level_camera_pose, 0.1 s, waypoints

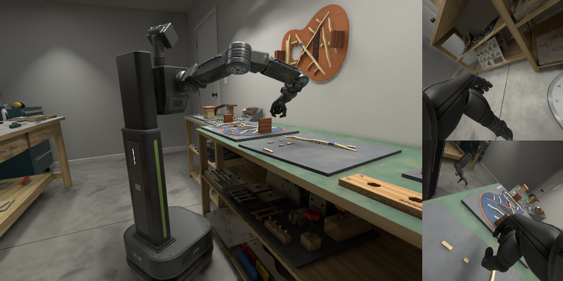R 318 129 1021, 0 100 -1, -47 1 88, 13, tips 14 21 91, 14 58 92, 5 36 63, -8 34 56, -18 33 51. L -441 601 1427, 0 100 7, -45 6 -89, 81, tips 13 10 103, 18 -89 104, 3 -90 105, -11 -90 102, -24 -88 86. Base. Camera 1035, -1 22 98, 100 5 0
R580532505500600499453501588013t500500500i500500500m500500500r500500500l500500500 L390650607500600507455506411081t500500500i500500500m500500500r500500500l500500500 B500500500

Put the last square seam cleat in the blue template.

R580533505500600500453500588013t500500499i500499500 L390650606500600507455507411081 B491486499
